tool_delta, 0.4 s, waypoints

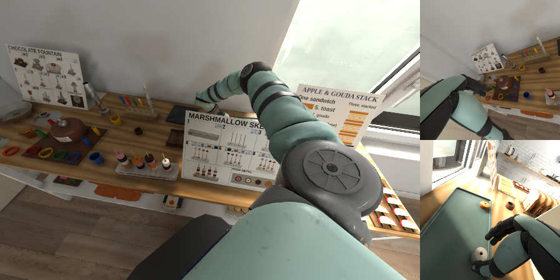R 113 545 566, 13 94 30, 92 0 -40, 40, tips 13 13 104, 18 65 105, 3 66 105. L -344 86 116, 0 100 0, 62 0 -78, 81, tips 13 10 103, 18 -89 104, 3 -90 105. Base. Head -39 47. Camera 605, 5 78 63, 100 -7 0

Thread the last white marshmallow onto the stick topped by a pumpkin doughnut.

R495506514500500500490t500505500i500495500m500495500 L500500500500500500500 B500500500
